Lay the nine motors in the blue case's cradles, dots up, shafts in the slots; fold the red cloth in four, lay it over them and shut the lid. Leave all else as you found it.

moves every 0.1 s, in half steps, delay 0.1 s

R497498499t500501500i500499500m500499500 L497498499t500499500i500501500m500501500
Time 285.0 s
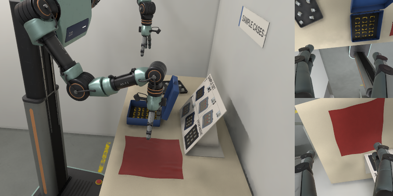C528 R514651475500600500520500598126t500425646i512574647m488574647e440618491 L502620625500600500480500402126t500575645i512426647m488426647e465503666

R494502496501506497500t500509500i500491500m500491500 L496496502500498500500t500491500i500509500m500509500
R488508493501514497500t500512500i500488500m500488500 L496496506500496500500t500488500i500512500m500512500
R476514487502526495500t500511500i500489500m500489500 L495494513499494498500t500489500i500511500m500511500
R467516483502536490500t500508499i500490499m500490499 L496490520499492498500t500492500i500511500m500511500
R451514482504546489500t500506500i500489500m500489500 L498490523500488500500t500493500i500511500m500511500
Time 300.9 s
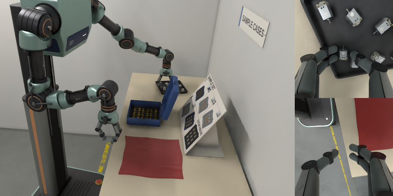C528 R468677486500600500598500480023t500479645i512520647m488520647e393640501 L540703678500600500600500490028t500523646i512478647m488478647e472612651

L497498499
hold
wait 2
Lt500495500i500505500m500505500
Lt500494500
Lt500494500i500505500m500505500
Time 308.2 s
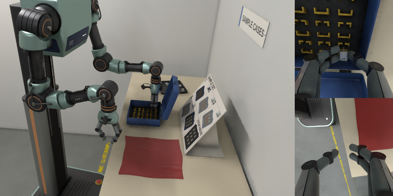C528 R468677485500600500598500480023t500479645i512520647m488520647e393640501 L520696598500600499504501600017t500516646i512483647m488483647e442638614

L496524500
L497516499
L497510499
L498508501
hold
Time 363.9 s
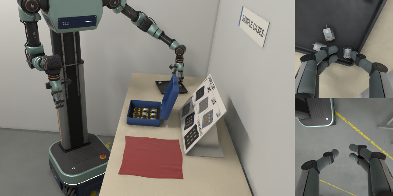C528 R391677553500600500560500420023t500479645i512520647m488520647e345640614 L565701703500600499453500588028t500523645i512478646m488478647e498603722

L500498487
L497498495
L495498503
L493498508
L494498510
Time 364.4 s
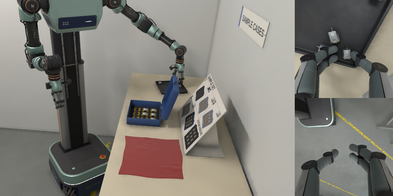C528 R391677553500600500560500420023t500479645i512520647m488520647e345640614 L565701701500600500453500588028t500523645i512478646m488478647e498604720

L496502506
L496506502
L497508499
L497506499
L497502499
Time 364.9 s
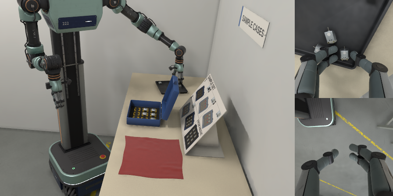C528 R391677553500600500560500420023t500479645i512520647m488520647e345640615 L565703702500600499453500588028t500523645i512478646m488478647e497605720

hold
hold
Lt500496500i500504500m500504500
Lt500495500i500505500m500505500
Lt500495500m500505500
Lt500495500i500505500m500505500
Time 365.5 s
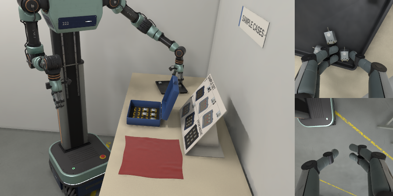C528 R391677553500600500560500420023t500479645i512520647m488520647e345640614 L565703702500600499453501588022t500520645i512481647m488481647e497606720

Lt500495500i500505500m500505500
Lt500499500i500501500m500501500
Lt500496498i500503499m500503499
Lt500493497i500505498m500505498
hold
Lt500493498i500506498m500506498
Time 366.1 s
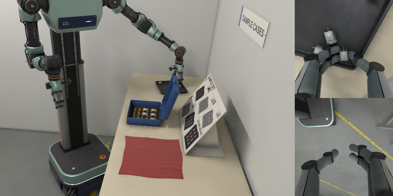C528 R391677553500600500560500420023t500479645i512520647m488520647e345640615 L565703702500600499453500588017t500517646i512483647m488484647e497606720

hold
L498484501
L497466499
L492450488502502499500
L482442473500504500500
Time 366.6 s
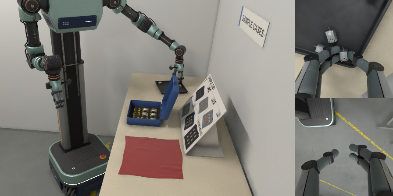C528 R391677553500600500560500420023t500479645i512520647m488520647e345640614 L565700702500600500453500588016t500517646i512484647m488484647e498603722

L469446446500508500500
L456458421500510500500
L447472406500512500500t500493498i500501500m500507498
L443480399500514500500
L445488398498514501500
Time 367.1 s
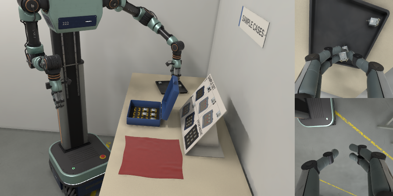C528 R391677553500600500560500420023t500479645i512520647m488520647e345640614 L556689686501600500460500591013t500516645i512487646m488484647e499594728

L445492398498514501500
L444494396500514500500
L445494398500512500500
L445494398500512500500
L445496398500514500500
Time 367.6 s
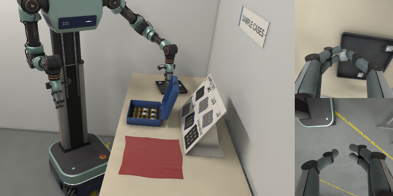C528 R391677553500600500560500420023t500479645i512520647m488520647e345640615 L542688659501600500471500596013t500515646i512486646m488484647e492611719

L445496393500514500500
L446496395500514500500t500495498m500509497
L445496393500514500500
L448496396500512500500
L452498394500512500500
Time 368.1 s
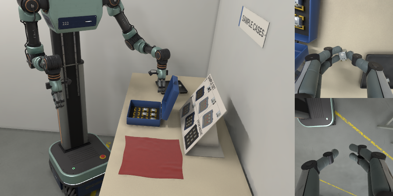C528 R391677553500600500560500420023t500479645i512520647m488520647e346640615 L528687631500600500483500599013t500515646i512486646m488484647e480630694

L454498393500512500500
L457498394500512500500
L458500393499512498500
L460502393499512498500
L459504391500510500500
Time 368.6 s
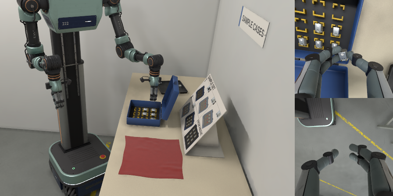C528 R391677553500600500560500420023t500479645i512520647m488520647e345640615 L517687603500600500494500600013t500515646i512486646m488484647e468635665

L463508398500510500500
L465514406500510500500
L473524427499508498500
L479532448
L488534472498502501500
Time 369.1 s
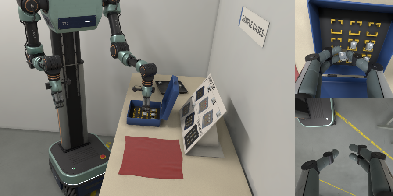C528 R391677553500600500560500420023t500479645i512520647m488520647e345640615 L508691577500600501503499600013t500515646i512486646m488484647e463628642

L495528489498502501500
L499516498
hold
hold
hold
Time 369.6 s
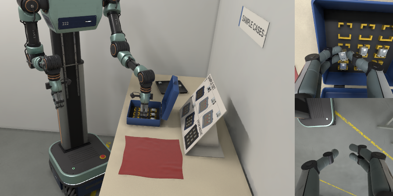C528 R391677553500600500560500420023t500479645i512520647m488520647e345640615 L506697572500600500504500600013t500515646i512486646m488484647e464625638

hold
hold
L502498504
hold
hold
L499498503
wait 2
L496504504500530500500
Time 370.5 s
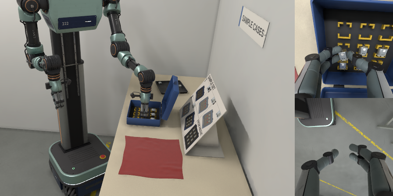C528 R391677553500600500560500420023t500479645i512520647m488520647e345640615 L507697573500600500504500600013t500515646i512486646m488484647e464625639

L494510505500556500500
L494508505500544500500
L497502504
L498504501
L500508500
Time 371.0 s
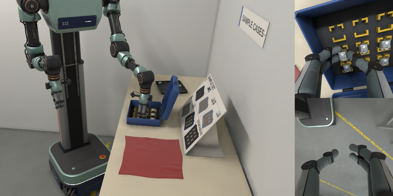C528 R391677553500600500560500420023t500479645i512520647m488520647e345640615 L506699573500600500531500595013t500515646i512486646m488484647e464626639

L501510502
L499508503
hold
Li500500501m500509496
hold
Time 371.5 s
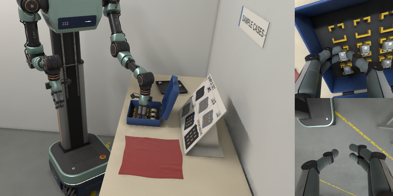C528 R391677553500600500560500420023t500479645i512520647m488520647e345640615 L506701573500600500531500595013t500515646i512487646m488484647e464625639

hold
L499502503t500497499i500499500m500504499
Lt500499500i500500499m500500501
Lt500501500i500498500m500498501
Lt500503500i500497501m500497500
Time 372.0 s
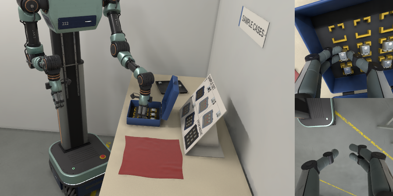C528 R391677553500600500560500420023t500479645i512520647m488520647e345640615 L506701573500600500531500595014t500516646i512487645m488483647e464625639

Lt500504500i500495501m500496500
Lt500506500i500491501m500495499
Li500489501
Li500489502
Li500490502
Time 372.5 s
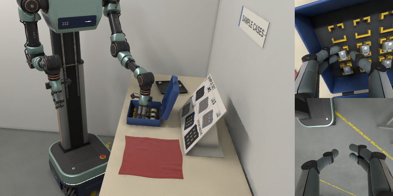C528 R391677553500600500560500420023t500479645i512520647m488520647e345640615 L506702573500600500531500595026t500523646i512481645m488478647e464625639

Li500491502
L498492501i500491502
L498478501i500495502
L502460508499498498500i500503500
L504448522500492500500i500506499
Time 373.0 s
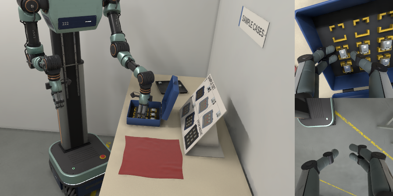C528 R391677553500600500560500420023t500479645i512520647m488520647e345640615 L506699573500600500531500595031t500523646i512472647m488478646e464626639

L514448547500480500500
L523456573500466500500
L529470595500458500500
L535480606500452500500
L535488607500450500500
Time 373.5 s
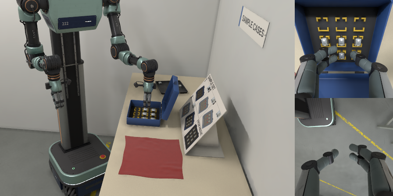C528 R391677553500600500560500420023t500479645i512520647m488520647e345640615 L511688590501600500505500600028t500523646i512477646m488478646e463632652

L535492610501450502500
L536494609501452502500
L539496610500450500500
L541496605500450500500
L544496603500450500500
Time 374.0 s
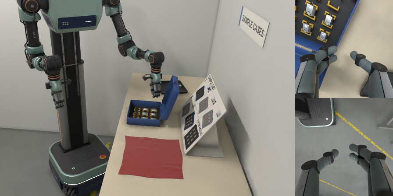C528 R391677553500600500560500420023t500479645i512520647m488520647e345640615 L521686619501600500460501592028t500523646i512477646m488478646e472635679

L549498603500450500500
L553500603501448502500
L552498595501452502500
L546498584500456500500
L540498572500462500500
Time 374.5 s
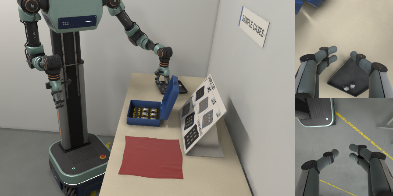C528 R391677553500600500560500420023t500479645i512520647m488520647e345640615 L535686645500600500424500565028t500523646i512477646m488478646e486624706

L533498557500470500500
L520498537499482498500
L507498519500492500500
L497498504500498500500
L497498499
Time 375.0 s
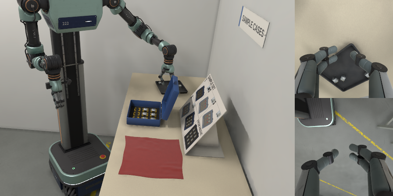C528 R391677553500600500560500420023t500479645i512520647m488520647e345640615 L541687655500600500413500549028t500523646i512477646m488478646e492614716

hold
B496498501
B487492504
B476485508
B473483509
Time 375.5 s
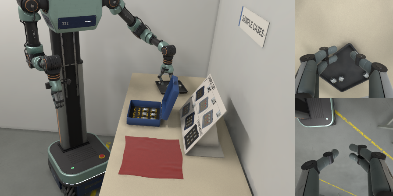C528 R389678554499600500560501420023t500479645i512520647m488520647e343640615 L538688657500600500413499549028t500523646i512477646m488478646e489614717

B480488506
hold
hold
hold
hold
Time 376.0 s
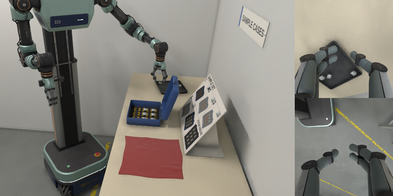C528 R381677558500600500562500421023t500479645i512520647m488520647e335640618 L529686663501600500412500548028t500523646i512477646m488478646e479614723

hold
hold
hold
hold
hold
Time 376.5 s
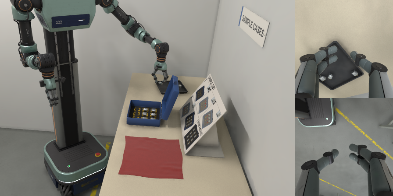C528 R382677558500600500562500421023t500479645i512520647m488520647e335640618 L529686663501600500412500548028t500523646i512477646m488478646e479614723

hold
L502498517500488500500
L501496538500476500500
L504496558500464500500
L508498570500456500500
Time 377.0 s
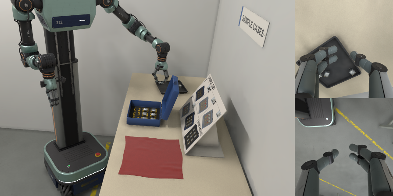C528 R382677558500600500562500421023t500479645i512520647m488520647e336640618 L531687668500600500407500537028t500523646i512477646m488478646e480611726

L512502579500448500500
L512502588500442500500
L511506586500442500500
L510510582500446500500
L507520568499456498500
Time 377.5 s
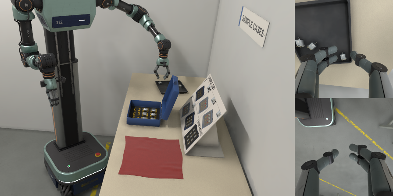C528 R383677558500600500562500421023t500479645i512520647m488520647e336640618 L534688689500600501401500489028t500523646i512477646m488478646e486590738

L505530555499466498500
L502532530500482500500
L499528512500492500500
L498516501500498500500
hold
